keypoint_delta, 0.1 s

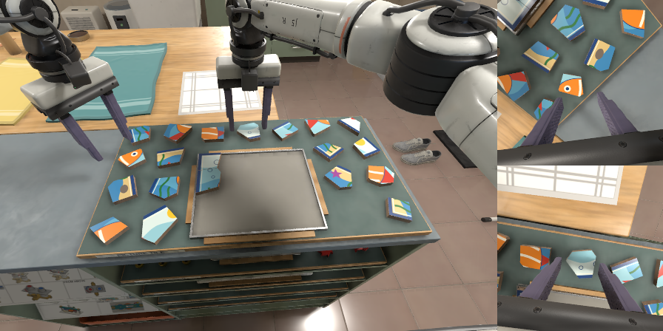R -1 385 458, 0 100 0, 100 0 9, 72. L -305 361 362, 0 100 0, -55 0 -84, 67. Base. Head -5 50. Camera 437, 0 77 64, 100 0 0

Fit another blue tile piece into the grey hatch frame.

R500507501500500500500500500 L500500500 B500500500 E499499
